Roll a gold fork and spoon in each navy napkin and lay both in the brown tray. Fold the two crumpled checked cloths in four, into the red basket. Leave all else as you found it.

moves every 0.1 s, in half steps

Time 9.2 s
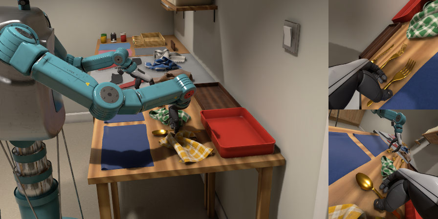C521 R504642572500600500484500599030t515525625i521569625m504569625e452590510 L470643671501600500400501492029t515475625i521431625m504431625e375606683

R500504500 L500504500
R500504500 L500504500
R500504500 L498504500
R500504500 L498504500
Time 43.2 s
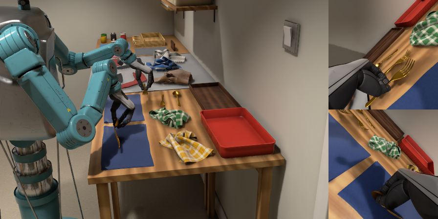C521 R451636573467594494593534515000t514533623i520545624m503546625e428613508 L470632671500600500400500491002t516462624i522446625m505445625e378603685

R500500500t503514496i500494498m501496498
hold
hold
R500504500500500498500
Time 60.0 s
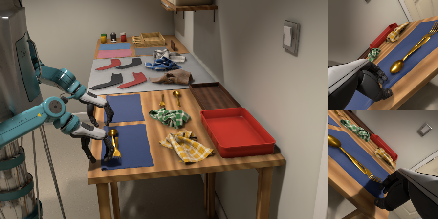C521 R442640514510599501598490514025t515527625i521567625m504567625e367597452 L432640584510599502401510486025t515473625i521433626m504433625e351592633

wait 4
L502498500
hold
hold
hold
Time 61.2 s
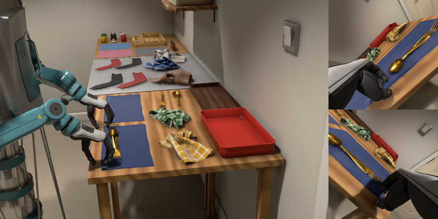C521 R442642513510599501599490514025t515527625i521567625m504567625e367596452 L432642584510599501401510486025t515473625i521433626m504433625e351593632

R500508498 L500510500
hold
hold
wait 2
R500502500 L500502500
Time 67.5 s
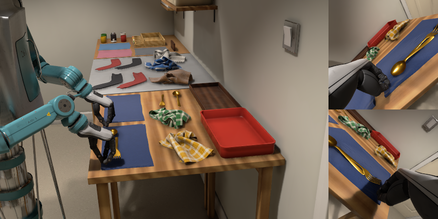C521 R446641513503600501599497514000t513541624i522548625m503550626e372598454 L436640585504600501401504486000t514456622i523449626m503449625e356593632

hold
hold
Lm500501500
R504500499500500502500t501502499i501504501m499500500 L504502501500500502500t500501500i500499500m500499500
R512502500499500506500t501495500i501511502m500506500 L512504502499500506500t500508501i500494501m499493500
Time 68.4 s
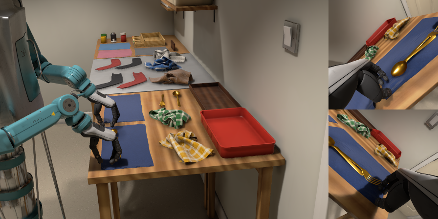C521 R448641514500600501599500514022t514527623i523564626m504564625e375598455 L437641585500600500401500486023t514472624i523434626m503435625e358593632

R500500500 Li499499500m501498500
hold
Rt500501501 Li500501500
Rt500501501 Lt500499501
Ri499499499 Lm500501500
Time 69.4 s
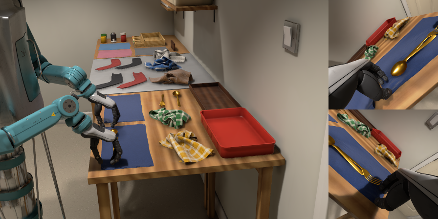C521 R448642513500600500599500514022t515528624i521565625m504565625e375598455 L437642585500600500401500486023t515472625i522434626m504435625e358593632

R500510500 L498510500
R500510500 L500510500
R500508500 L500508500
R500504500
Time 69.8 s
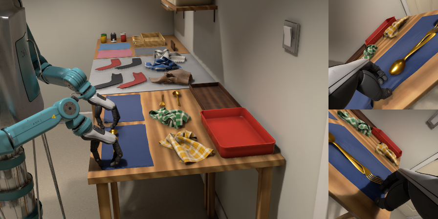C521 R448644513500600500599500514022t515528624i521565625m504565625e375598455 L437644585500600500401500486023t515472625i522434626m504435625e358593631

hold
hold
R500502500 L500502500
R500506500 L500504500
R500508500 L500506500
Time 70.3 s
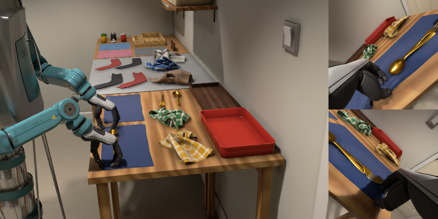C521 R448644513500600500599500514022t515528624i521565625m504565625e374598455 L437644585500600500401500486022t515472625i522434626m504435625e358593631

R498510500 L500508500i499500500
L500510500
Rm500501501 Lm500499500
Ri500500501 Lt501499500
L500508502
Rm500502501 Lt502499499
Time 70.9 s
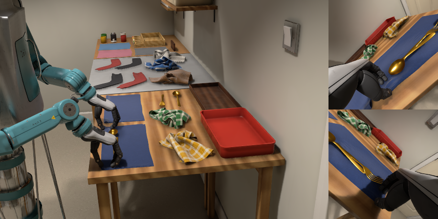C521 R448644513501600500599499514022t515528624i521564625m504564625e374598455 L437644585500600500401500486022t514472625i521435625m504435625e358593631

hold
R498510500
Rt500501501i501502501m501502501 Li500499500
Lt499500501m501499501
Ri501502500 Li500498500
R500510500t500505500i500494500m500495500 L500508502t499496500i500504500m500504500
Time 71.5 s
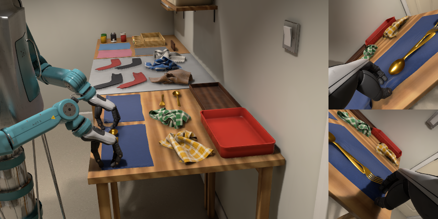C521 R448644513501600500599499514021t515529625i522565626m505565626e374598455 L437644585501600500401501486021t516471625i521435625m505435625e358593631

R502510500t500507500 L502508502t499495500
R504508501m499495500 L504510503m499505500
R504508499t500508499i500492499m499495500 L504510503t500495500i500505500m500504500
R504510499t500509499i500493499m500495500 L504508503t500494499m500504500
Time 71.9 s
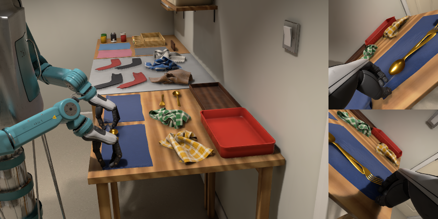C521 R448644514500600500599499514010t515533625i521557626m504559626e375598455 L438644585500600499401500486014t515469625i521440625m504441625e358593631

R506508499t500509499i500493500m500494500 L505508503502500500500t500493499i500504500m500505500
R506508499t500508499i500494500m500494500 L505508503t500493499i500505500m500505500
Rt500508499i500494499m500495500 L505508503t500495500i500504500m500504500
R502510498t500508499i500494498m500495500 Lt500495500i500504500m500504500
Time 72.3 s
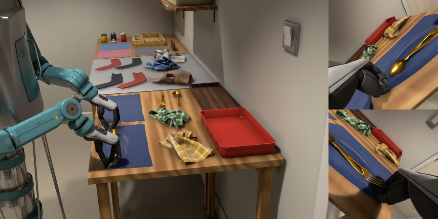C521 R449644514500600500599500514000t515538625i522551626m504553626e376599456 L439644585500600500401500486003t515464624i521446625m504446625e359594630

Rt500509499m500494500 Lt500495500i500504500m500504500
R502508498t500507499i499499500m500499500 Lt500494499i500505500m500504500
Rt502517494i498491497m500496498 L502510502t500493499i500505499m500505500
Rt503529487i497483492m501492495 Lt500492499i500505499m500505500
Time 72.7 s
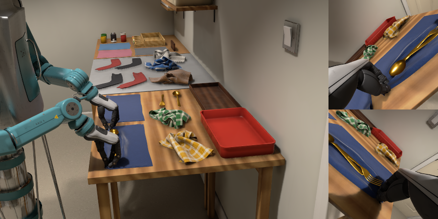C521 R449644514500600500599500514000t515540626i521550626m504550626e376599456 L439644585500600500401500486000t515463625i521449626m504450625e359594630

Rt505535482i497478489m501489494 Lt500491497m500501499
L500510502t502479492i499513495m501505497
Lt503468485i497521490m501509494
Rt505531485 Lt504464483i497523489m501510495
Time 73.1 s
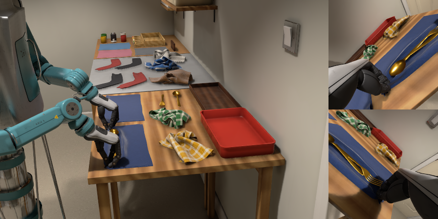C521 R450644514501600500599499514000t514544624i522547625m503550626e376599456 L439644585500600500401500486000t515462625i522451625m504452624e359594630

Rm502489494 L500508502
Lm501509495
Rt505532485
hold
hold
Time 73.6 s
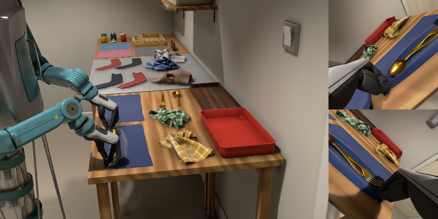C521 R450644514501600501599499514000t513544624i522547624m501550626e376599456 L439644585500600500401500486000t515462625i521451625m505452625e359594630

R501504494497500504500i496481490 L501504504502500502500
R503500495496500507500 L501498504501500506500
R504492499498500508500m503491495 L503494505498500508500
R504488501498500508500 L504490503498500508500
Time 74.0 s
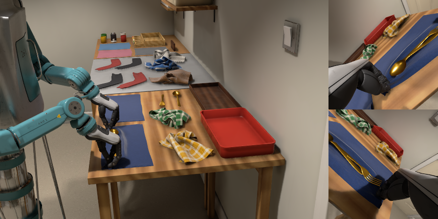C521 R450644514496600499599504514000t512550623i522545624m503548625e378599456 L440644586497600500401496486000t515461625i521450625m505452625e361593631

R504488501498500508500 L502488502499500506500
R504488501498500508500m500490494 L502488500499500506500
R502488500499500506500t505526486i496482490 L504488503500500508500
R502490500499500506500t501494501i499505501m499502500 L504490501500500508500
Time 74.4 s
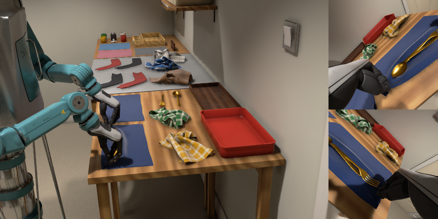C521 R450641514491600498599509514000t514550623i522545624m506549625e381599458 L440641586491600499401491486000t515461625i521450625m505452625e363593631

R502494500i500505502m498502501 L502494500
Rt500493501m498502501
Rt501498499i501500500m499500500
Rt500495500i501502501m499501500
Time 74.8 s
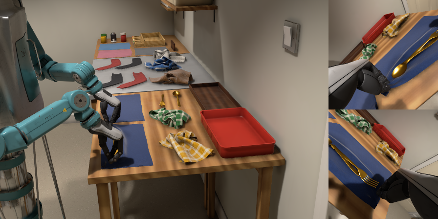C521 R450640514490599498598511514000t513549622i522547625m504550625e382599458 L440640586490599499401489486000t515461625i521450625m505452625e365593631

Rt500496500
Rt500497500i501503501m499502501
Rt499497500i502503501
Ri502504501
hold
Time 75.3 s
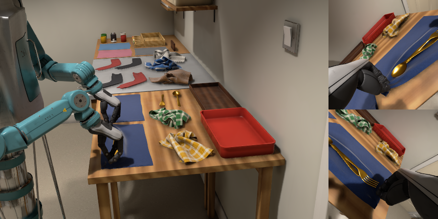C521 R450640514490599498598511514000t513548621i523546624m503550625e382599458 L440640586490599499401490486000t515461625i521450625m505452625e365593631

Rm499503502
Rt498497500i502504502
Ri502504502
R496496499501502494500t498497500
R486490497504502482500i499500500
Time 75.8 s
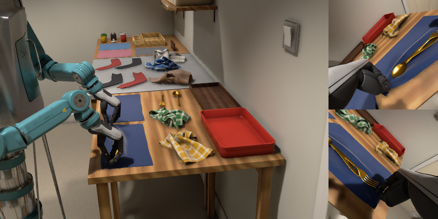C521 R450640514491600498599509513000t512546620i525551626m502552627e381599458 L440640586489599499401489486000t515461625i521450625m505452625e364593631

R482490498504500480500t500509497i498492497m500496498
R490494500t501520491i495484493m501492496
Rt502524488i496482491m501490495 L500502500
Rt501515493i497492496m502493496
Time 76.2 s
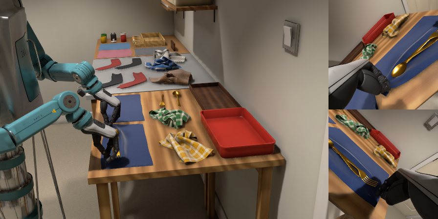C521 R448638514500600500599500513000t512554618i522542622m501551626e376599456 L440640586490599499401490486000t515461625i521450625m505452625e364593631

Rt499503499i500500499m501496498
Rt499494502i502504501m501498499
Rt497493503i500508503
Rt495481506i501517505m502494493
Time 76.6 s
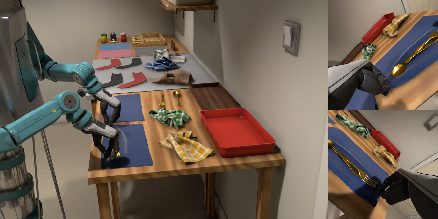C521 R448638514500600500599500513000t512553618i523545623m501552626e376599456 L440640586490599499401489486000t515461625i521450625m505452625e364593631

Rt494465508i500537507m503488478
Rt493448506i497550502m504489460
Rt492444501i496542499m502498456
Rt502463497i496528495m500503472
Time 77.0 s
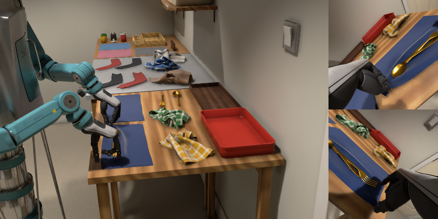C521 R448638514500600500599500513043t506508626i521591628m505540589e376599456 L440640586490599499401489486000t515461625i521450625m505452625e364593631

Rt506479497i496515496
Rt506491498i496507497m500501495
Rt504496499i497503499
Rt502499500m501500497
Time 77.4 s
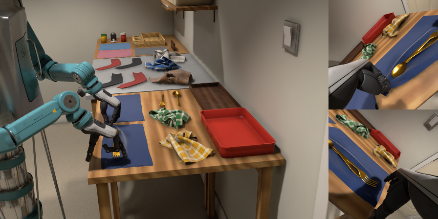C521 R448638514500600500599500513073t512487623i517606624m505545575e376599456 L440640586490599499401489486000t515461625i521450625m505452625e364593631

hold
Rt501500500
R498504500t501511502i499495502
R496508501t501512502i499489502
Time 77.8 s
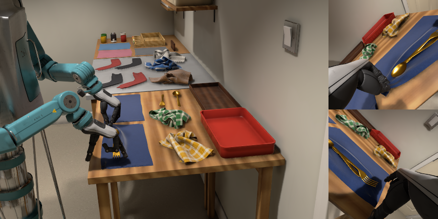C521 R448639514500600500599500513072t514488623i516605624m506544574e376599456 L440640586490599499401489486000t515461625i521450625m505452625e364593631

R496510501502500498500t501513502i499489502
Rt501510500i499488500m500499500
R500502498500500500500t501507500i500489499
Ri500490500
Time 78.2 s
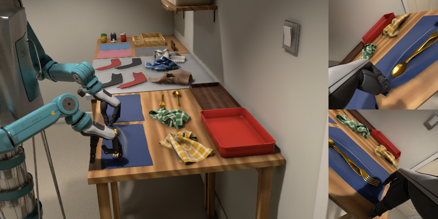C521 R448640514500600501599500513051t515502627i515592626m506544574e375598455 L440640586490599499401490486000t515461625i521450625m505452625e364593631

Rt500502498i500489500
Rt500507499i500487500
Rt500511500i500488500
Rt500512500i500490500
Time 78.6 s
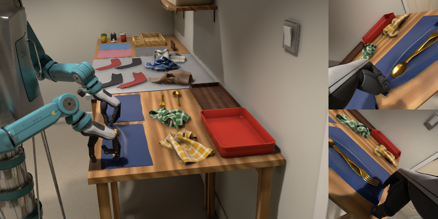C521 R448640514500600501599500513035t515510624i515575625m506543574e375598455 L440640586490599499401490486000t515461625i521450625m505452625e364593631

Rt500511500i500495500
Rt500510500i500496500
Rt500501500i500496499
Rt501509498i502486497m500500498
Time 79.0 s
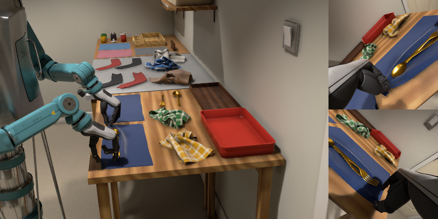C521 R448640514500600501599500513021t515521624i515570625m506543574e375598455 L440640586490599499401489486000t515461625i521450625m505452625e364593631

Rt500502500i500499500m500501500
Rt500507499i500496499
Rt501515497i501490497m500500498
Rt500500501i499504501m500500501
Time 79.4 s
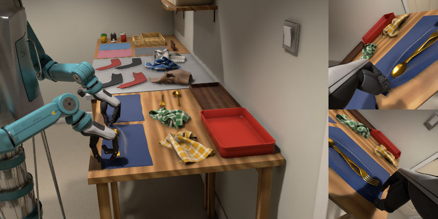C521 R448640514500600501599500513010t516528623i516562624m506544573e375598455 L440640586490599499401489486000t515461625i521450625m505452625e364593631

hold
hold
R502502502i499505500
R503506505t500494500i500506500
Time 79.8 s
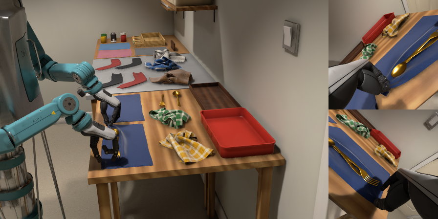C521 R448640514500600500599500513016t515525625i515568625m506544575e375598455 L440640586490599499401490486000t515461625i521450625m505452625e364593631

R503506505
R503506505498498500500
R504506503
R502508502
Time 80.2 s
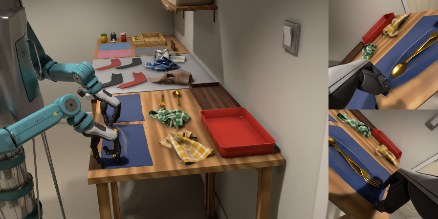C521 R449642515500600500599500514023t515520625i515573625m506544575e376599456 L440640586490599499401490486000t515461625i521450625m505452625e364593631

R502508502
R500508500
R500508500
R500508500
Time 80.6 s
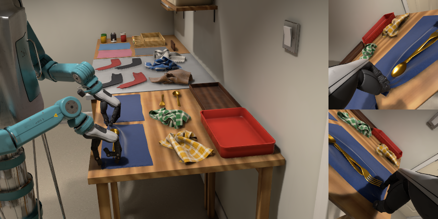C521 R449643515500600500599500514024t515520624i515573625m506544575e376599457 L440640586490599499401489486000t515461625i521450625m505452625e364593631

hold
hold
R500500500
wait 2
R500504500
R500506500
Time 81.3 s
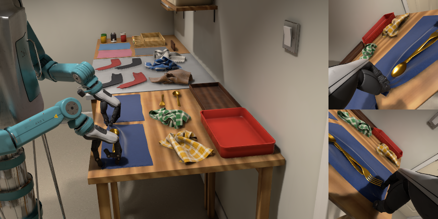C521 R449644515500600500599500514024t515520624i515573625m506544575e376599457 L440640586490599499401490486000t515461625i521450625m505452625e364593631

R500508500
R498508500
hold
Ri500501500
hold
Ri499502500
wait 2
R500506498t500505500i500496500
R502506498
